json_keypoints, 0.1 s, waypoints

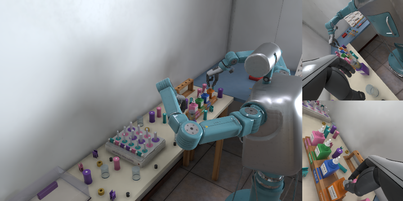R 519 -251 932, 4 3 -100, 89 45 5, 1, tips 15 35 125, 16 57 126, 7 44 65. L 458 250 998, 0 0 -100, 0 100 0, 54, tips 15 -12 125, 21 -82 126, 4 -81 126. Base. Camera -172 1290 1784, 53 -68 -50, -80 -60 -2
{"right": {"points": [513.9, -254.4, 1051.7, 509.8, -255.3, 931.3, 528.1, -246.0, 932.4], "thumb": [15.4, 35.2, 124.7], "index": [15.9, 57.1, 125.9], "middle": [6.6, 44.3, 64.5]}, "left": {"points": [458.4, 250.2, 1118.0, 457.9, 287.1, 998.0, 458.1, 212.8, 998.1], "thumb": [15.2, -12.4, 124.7], "index": [21.0, -82.3, 125.8], "middle": [3.9, -81.1, 125.7]}, "base": [0.0, 0.0, 0.000]}

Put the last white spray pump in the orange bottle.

{"right": {"points": [513.7, -253.7, 1052.7, 509.4, -255.3, 932.4, 527.9, -245.8, 933.4], "thumb": [16.2, 42.7, 122.6], "index": [16.9, 49.0, 124.0], "middle": [6.6, 44.3, 64.6]}, "left": {"points": [458.4, 250.2, 1118.0, 457.9, 296.9, 997.9, 458.2, 203.1, 998.1], "thumb": [15.2, 1.6, 125.2], "index": [22.5, -95.4, 126.8], "middle": [5.4, -92.8, 126.7]}, "base": [0.1, 0.6, 0.000]}
